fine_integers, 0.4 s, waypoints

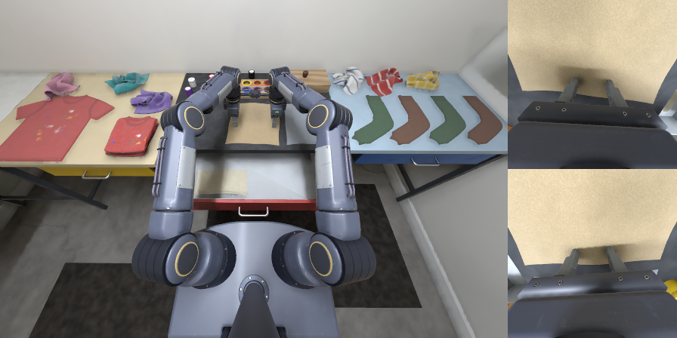R 670 -99 813, 0 0 -100, 100 -1 0, 53. L 675 91 813, 0 0 -100, -100 1 0, 53. Base. Head 0 60. Camera 41 0 1427, 50 0 -87, 0 -100 0
67022,-9863,81329,-22308,-22121,-12,5280,67484,9122,81320,22151,-22273,2,5253,0,0,0,8,10479

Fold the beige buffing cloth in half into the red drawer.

66927,-9856,80986,-22302,-22126,-8,5276,67415,9115,80963,22146,-22265,-14,5246,-5,26,0,6,10478
